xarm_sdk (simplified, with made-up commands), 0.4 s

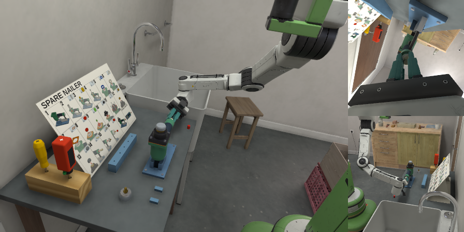R 714 -93 118, 5 99 -14, -83 -4 -56, 15. Base. Camera 515 729 657, 19 -83 -52, -95 -29 11
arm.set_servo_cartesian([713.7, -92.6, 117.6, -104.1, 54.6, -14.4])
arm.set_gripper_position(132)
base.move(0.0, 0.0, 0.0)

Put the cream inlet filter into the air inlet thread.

arm.set_servo_cartesian([713.3, -87.0, 117.7, -104.2, 54.6, -14.5])
arm.set_gripper_position(223)
base.move(-0.1, 0.0, 0.0)
